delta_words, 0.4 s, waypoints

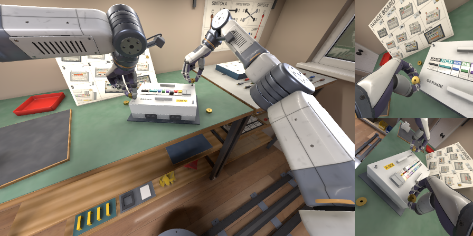R 71 226 529, 0 100 0, -99 0 -17, 18, tips 14 30 124, 24 63 125, 7 63 125, -10 42 56, -22 42 51. L -172 225 393, 0 100 0, 72 0 -69, 18, tips 15 -30 124, 24 -63 125, 6 -63 125, -10 -42 56, -22 -42 51. Base. Head -2 41. Camera 336, 0 66 75, 100 0 0

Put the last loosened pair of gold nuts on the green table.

R right 33 up 15 near 3 cw 19 close 14t502518495i498491498m499493498r499500501l501499501 L left 36 up 15 near 4 cw 22 close 15t502485496i498508498m500506498r500500500l501501501
